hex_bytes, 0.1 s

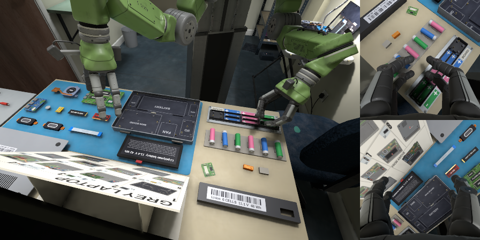R -209 310 337, -17 96 -21, -55 9 83, 126, tips 18 -74 147, 18 74 147, -18 74 147, -18 -74 147. L 295 429 371, -50 83 -26, -47 -1 88, 24, tips 18 20 147, 18 -20 147, -18 -20 147, -18 20 147. Base. Camera 1337, 0 76 64, 100 -1 0

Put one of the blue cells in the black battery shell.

8008008008008008000008008008008008008008008008008008008008207938528DA8016C1CEB800800800800800800800800800800800800800800800
